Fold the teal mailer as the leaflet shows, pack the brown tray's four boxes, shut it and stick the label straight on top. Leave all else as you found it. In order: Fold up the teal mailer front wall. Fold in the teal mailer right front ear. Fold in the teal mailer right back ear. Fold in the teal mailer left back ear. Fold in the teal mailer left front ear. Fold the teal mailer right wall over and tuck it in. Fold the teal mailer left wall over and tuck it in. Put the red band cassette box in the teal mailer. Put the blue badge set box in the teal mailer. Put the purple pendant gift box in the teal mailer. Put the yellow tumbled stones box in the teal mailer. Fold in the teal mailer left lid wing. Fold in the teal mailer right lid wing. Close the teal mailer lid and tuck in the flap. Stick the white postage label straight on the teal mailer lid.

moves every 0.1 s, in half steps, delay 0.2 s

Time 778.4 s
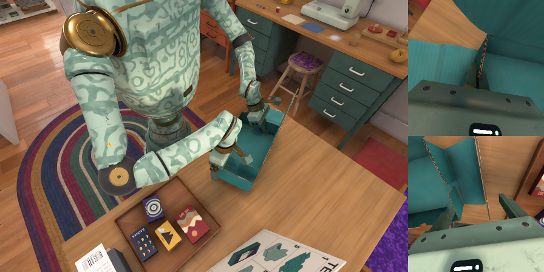C552 R515667345501600501452501412100e452612309 L568682400544586475450501414003e540628485

L497518501494500487500
hold
hold
L497518503496500494500
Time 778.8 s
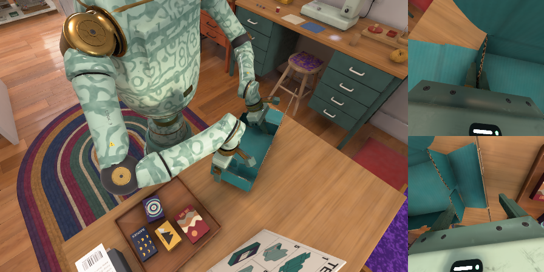C552 R517668345502600501452502412100e453612309 L568682400547584473450501414003e540629486

R499508497497500503500
hold
hold
R501498498503500499490
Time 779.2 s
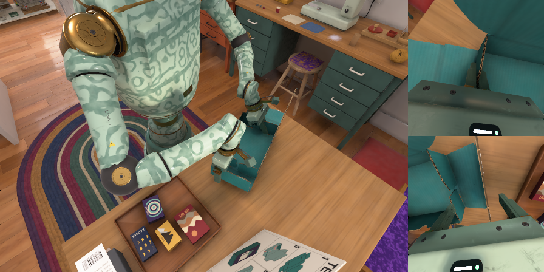C552 R517668345501600501452501412100e453612309 L568682400547584473450501414003e540629486

R505488498508500495500e488496493
R514494492521500489500
R520510488533500481500
R524520483544500474500
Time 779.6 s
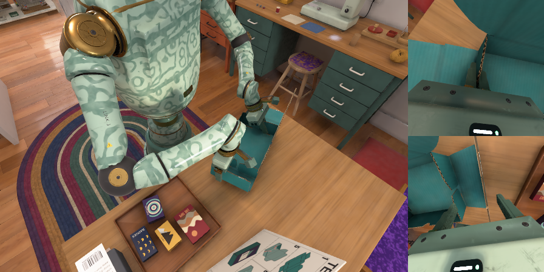C552 R518666344505599509452510413090e450613309 L568682400547584473450501414003e540629486

R525524484550500470500
R525526490550500470500
R522528500546502470500
R518518509535502477500
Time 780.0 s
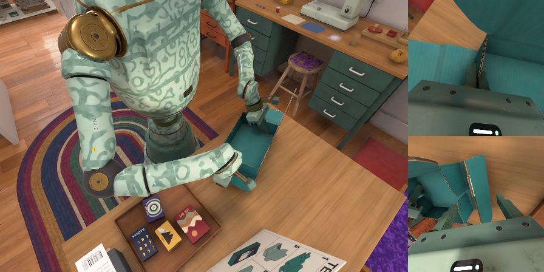C552 R523671342522588542458547423090e440617310 L568682400547584473450501414003e540629486

R517504517523502485500
R517482522516502491500
R515466523514500492500
R518456531514500492500
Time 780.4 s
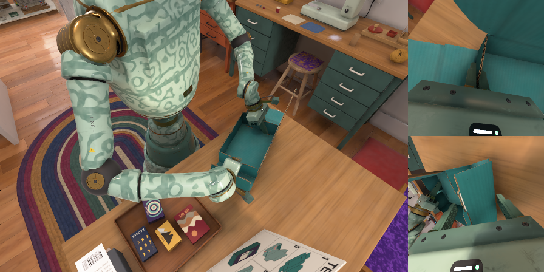C552 R526671345532575558464566435090e437620313 L568682400548584473450501414003e540629486

R522458538514500490500
R527468547517500489500
R528478549519500490500
R519490533513500494500
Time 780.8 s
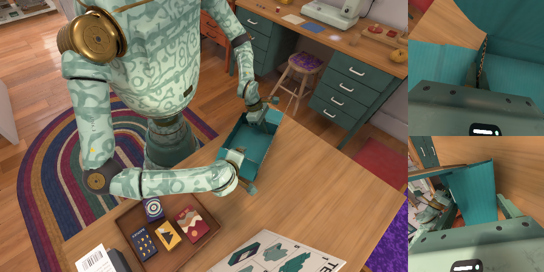C552 R530662352537566565468575442090e438621314 L568682400547584473450501414003e540629486

R508498514
hold
hold
R499512497497500501470
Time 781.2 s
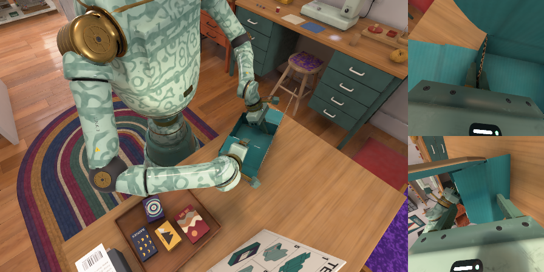C552 R533661357538562569470579446090e440623315 L568682400547584473450500414003e540629486

R498520495492500503500
R497524497484500509500
R499524502478500513500
R503524503471502515500e523492496
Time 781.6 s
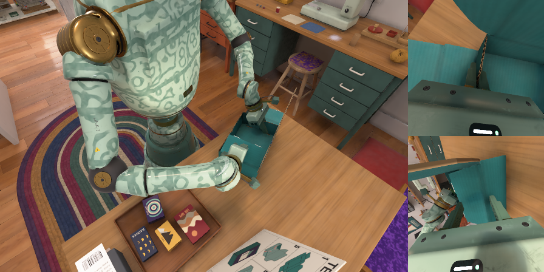C552 R532664356536567565468574441060e441622315 L568682400548584473450501414003e540629486

R504522506467502513500
R507522503467504509500
R511520500467504502500
R511520500466506500500
